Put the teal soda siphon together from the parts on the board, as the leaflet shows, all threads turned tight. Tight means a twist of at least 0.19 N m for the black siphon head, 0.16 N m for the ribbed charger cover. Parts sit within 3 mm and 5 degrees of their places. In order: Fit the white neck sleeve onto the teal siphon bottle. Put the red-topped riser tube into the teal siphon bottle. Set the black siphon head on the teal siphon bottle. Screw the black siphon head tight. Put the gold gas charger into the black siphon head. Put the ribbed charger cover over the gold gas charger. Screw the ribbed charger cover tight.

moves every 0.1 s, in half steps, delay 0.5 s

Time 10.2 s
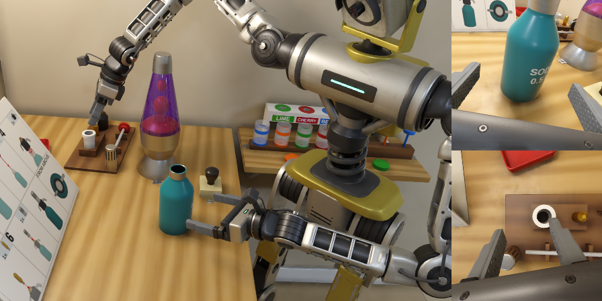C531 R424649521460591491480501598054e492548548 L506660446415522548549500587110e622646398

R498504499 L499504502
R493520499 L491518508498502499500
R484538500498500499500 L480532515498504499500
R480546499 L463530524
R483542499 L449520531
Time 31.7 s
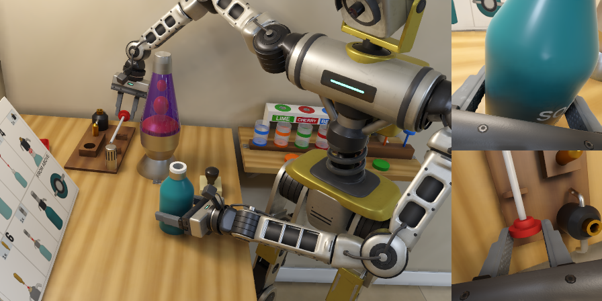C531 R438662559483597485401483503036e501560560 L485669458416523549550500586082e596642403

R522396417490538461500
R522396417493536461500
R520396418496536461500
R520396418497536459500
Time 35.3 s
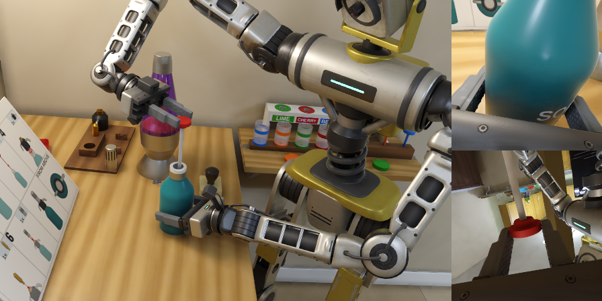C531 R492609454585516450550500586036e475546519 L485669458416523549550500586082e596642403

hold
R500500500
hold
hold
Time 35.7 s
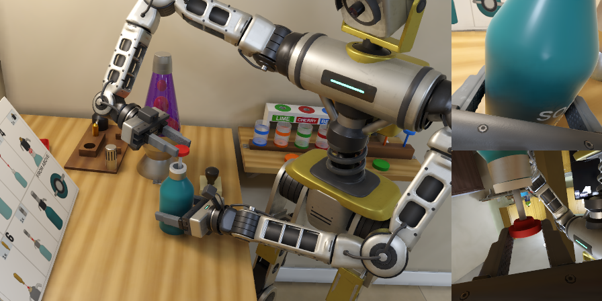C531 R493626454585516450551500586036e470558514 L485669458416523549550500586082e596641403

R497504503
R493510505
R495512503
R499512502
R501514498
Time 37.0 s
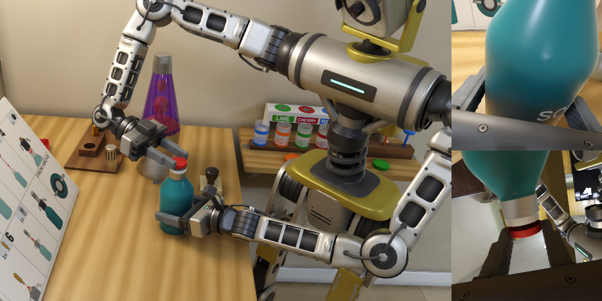C531 R492634454585516450551500586036e468563511 L485669458416523549550500586082e596641403

hold
R502500501
R491492508
R469478519
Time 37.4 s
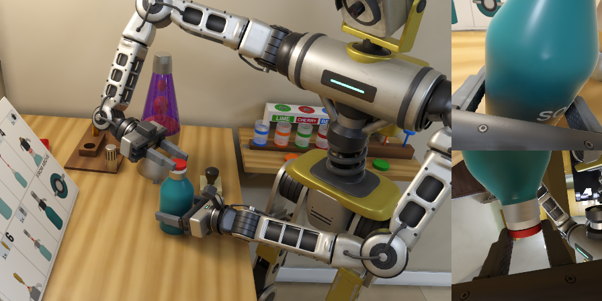C531 R492634454585516450551500586036e468563511 L485669458416523549550500586082e596641403

R451466532499500504500
R440460542494498513500
R433458554486494527500e516470537
R427456567476488545500
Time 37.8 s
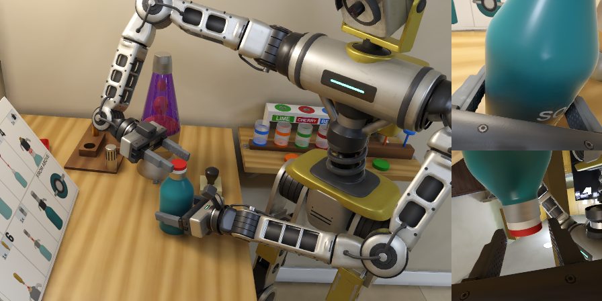C531 R492634454585515450551500586052e468564510 L485669458416523549550500586082e596641403

R422456576472482557500
R420456579471478561500
R420456579472474560500
R420456579472468560500e518480522
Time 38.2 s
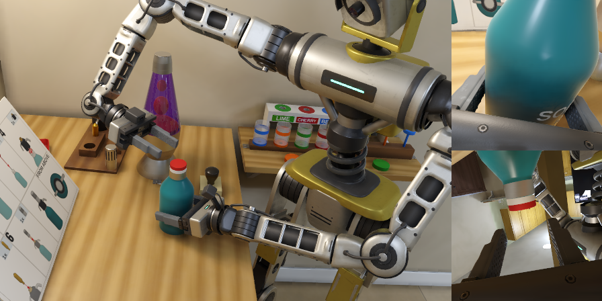C531 R482628460585518450550504586052e469561516 L485669458416523549550500586082e596641403

R420462582475464559500
R423474584477462556500
R431490588478460555518
R435506592481456554500
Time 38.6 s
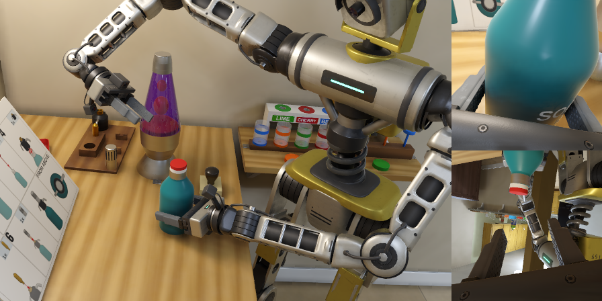C531 R466619476579541454532537587052e475554527 L485669458416523549550500586082e596641403

R440524596485452553500
R446542598488450550500
R452558600491448549500
R458570602493448546500e511522527
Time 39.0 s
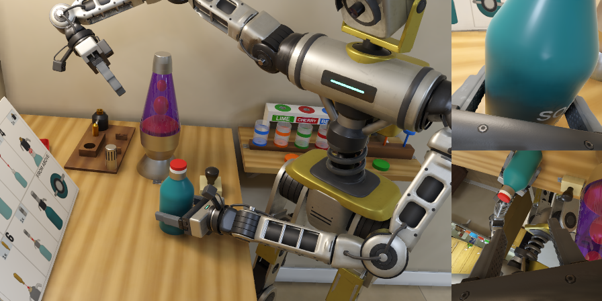C531 R450611491568562460496557582052e478552531 L485669458416523549550500586082e596642403

R463578602496448543500
R465580600501448540500
R466580599504446539500
R465580600505444538500
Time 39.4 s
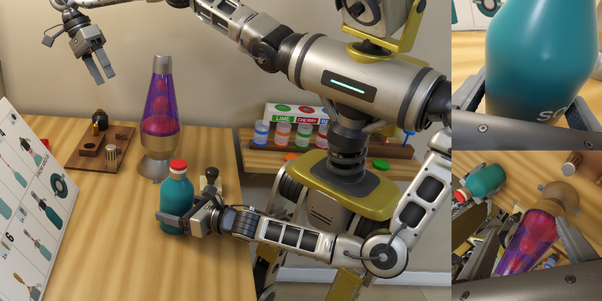C531 R436615514549582472444555562070e479556536 L485669458416523549550500586082e596642403

R464576597508446535500
R467574591512448530500
R472560578513456526500
R479544558510468519500
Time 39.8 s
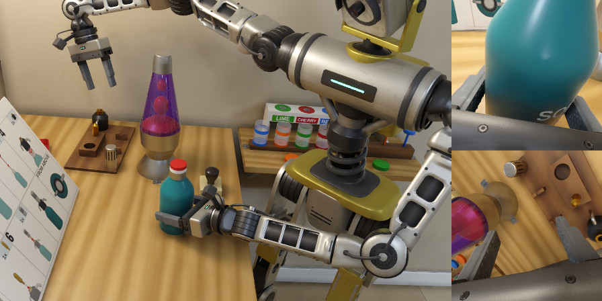C531 R427631535530594483412534532070e481562542 L485669458416523549550500586082e596641403

R486524535505480512500
R495510516
R499500504502498501500
hold
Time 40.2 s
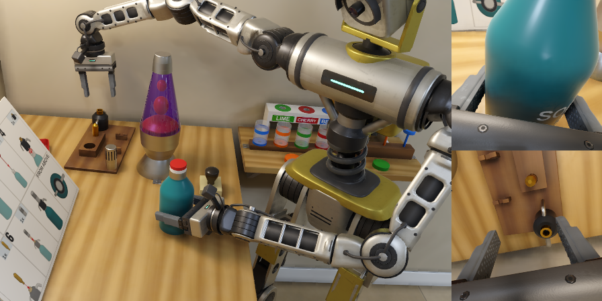C531 R420648555510599496401509496070e482569545 L485669458416523549550500586082e596641403

hold
R500520500
R499542502
R499556502
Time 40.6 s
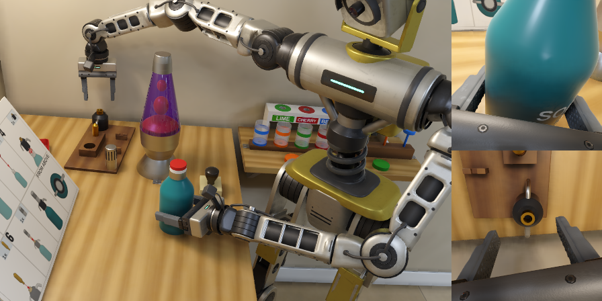C531 R417654564501600501402501480070e482573545 L485669458416523549550500586082e596641403

R499556502502502501500
R500550500
R500540500
R500532500
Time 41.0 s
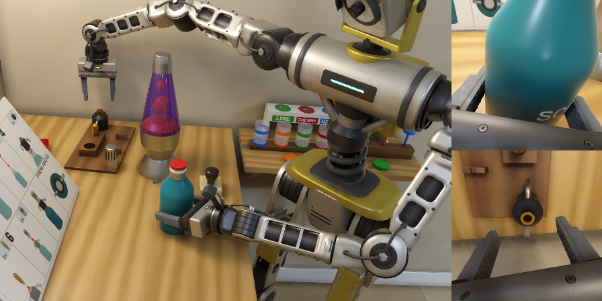C531 R417655564500600501402501480070e482574545 L485669458416523549550500586082e596641403

R499524502
R499512502
R500504500
hold
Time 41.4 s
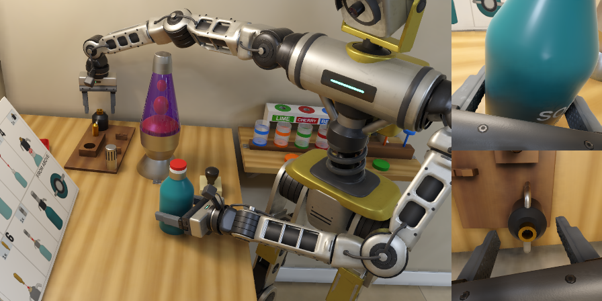C531 R417667564500600502402501480070e481585544 L485669458416523549550500586082e596641403

hold
hold
R500500500500500500475
hold
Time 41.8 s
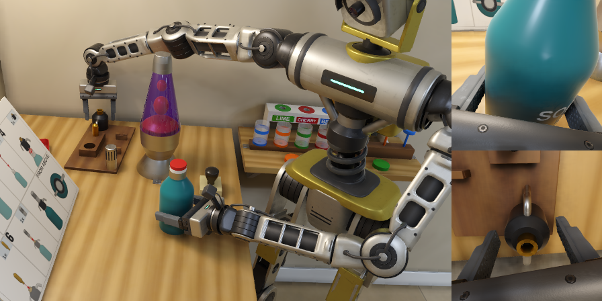C531 R417672564500600502402501480070e481591542 L485669458416523549550500586082e596641403

hold
hold
hold
R500500500499500502494
hold
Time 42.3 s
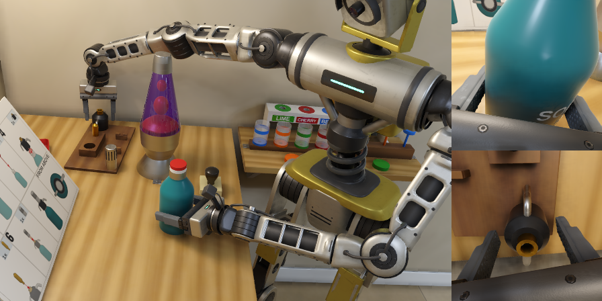C531 R417672564500600502402500480059e481591542 L485669458416523549550500586082e596641403

hold
R500474500
R498444499
R500408497
R501392486
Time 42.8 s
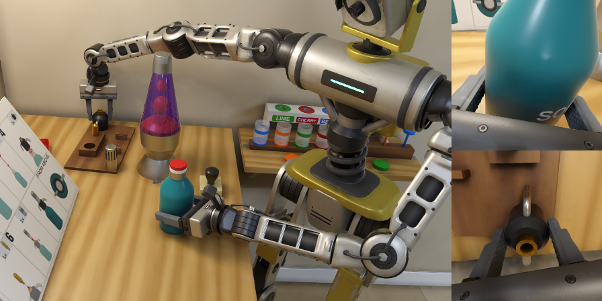C531 R417672564500600502402500480051e481591542 L485669458416523549550500586082e596641403

R506400451501498498500
R513422415498494499500
R516442392498494499500
R514452385500494500500
